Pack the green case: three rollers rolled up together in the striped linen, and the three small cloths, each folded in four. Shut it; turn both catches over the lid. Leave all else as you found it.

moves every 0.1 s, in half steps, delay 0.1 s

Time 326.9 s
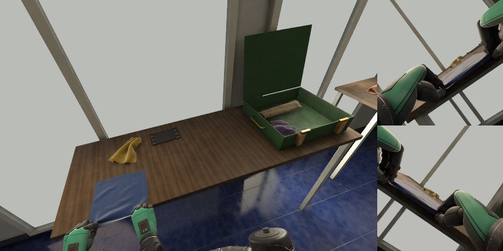C539 R438670327467569565470427562000t514540625i519551626m502546625r488547622l473549609e541625282 L398669316487568572512573433000t514462625i520450626m503453625r487453621l473451609e367636191

R500478507497500498500e505488512 L494478506496500500500
R501474510495500497500e505484515 L493474508494500499500
R499472513493500496500 L491472511491500499500
R498472515491500495500 L492472514489500498500
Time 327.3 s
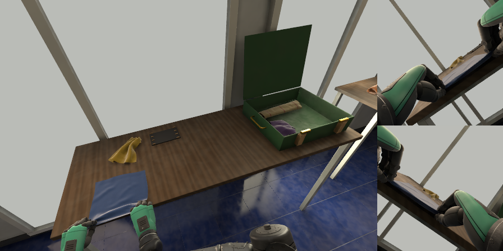C539 R438666329468571563469429564000t514540625i519551626m502546625r488547622l473549609e543622284 L397665317488571570513571431000t514462625i520450626m503453625r487453621l473451609e365635192

R499474518490500494500 L491474516488500498500
R498474520488500493500 L490476517488500498500
R498474520488498493500 L490474517487500499500
R498474520488498493500 L488474516485502498500
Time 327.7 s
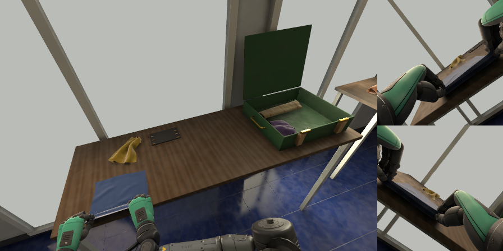C539 R437661332471577557466436569000t514540625i519551626m502546625r488547622l473549609e543619287 L396660320489576564513565425000t514462625i520450626m503453625r487453621l473451609e361634197

R501476519487500495500 L489476515487502499500
R500478516489500496500 L490480513489500498500
R502484513493500496500 L492486509491500499500
R501488510496500495500 L492490507493500500500
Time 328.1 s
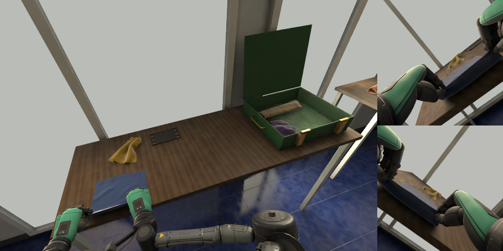C539 R436657335473582551463442573000t514541625i519551626m502546625r488547622l473549609e543617289 L395656323491581557514558420000t514462625i520449626m503453625r487453621l473451609e357632202

L494494503
hold
R505500503500500500500
hold
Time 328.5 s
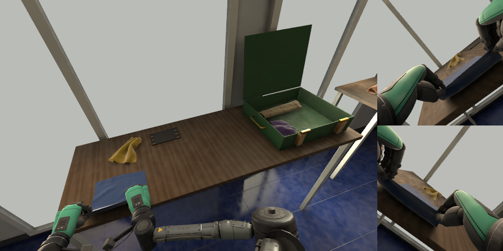C539 R436656335474583550462444574000t514541625i519551626m502546625r488547622l473549609e543616290 L394655323491583556513556418000t514462625i520449626m503453625r487453621l473451609e356631203

hold
hold
hold
hold
hold
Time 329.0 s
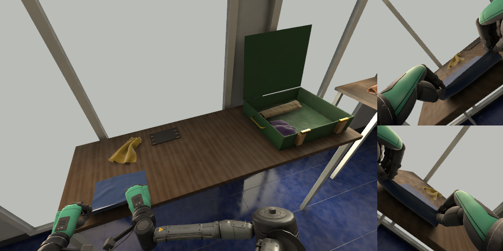C539 R436656335474583549462444574000t514541625i519551626m502546625r488547622l473549609e543616290 L394655323491583556513556418000t514462625i520449626m503453625r487453621l473451609e356631203

hold
hold
hold
hold
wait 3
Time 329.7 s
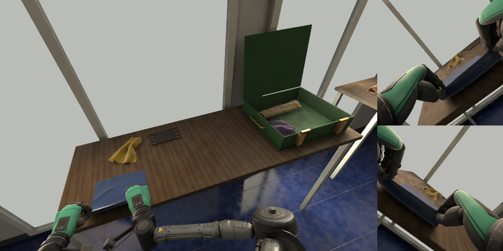C539 R436656335474583549462444574000t514541625i519551626m502546625r488547622l473549609e543616290 L394654323491583556513556418000t514462625i520449626m503453625r487453621l473451609e356631203

hold
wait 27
R502498508497502498500 L494498506496500500500
R501492514495500497500 L493494512493500500500
R497486521491500495500 L490488522489502498500
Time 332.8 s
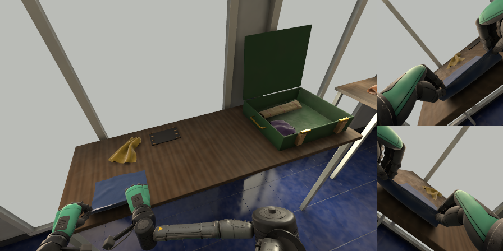C539 R436656336474584548462445575000t514541625i519551626m502546625r488547622l473549609e543616290 L394654324492584554513555417000t514462625i520449626m503453625r487453621l473451609e356631204

R496484528488500493500 L489484528487502499500
R495482529486500492500 L487480531485502498500
R494482531486500492500 L487482531485502498500
R494482531486500492500e485476526 L487484531484502500500
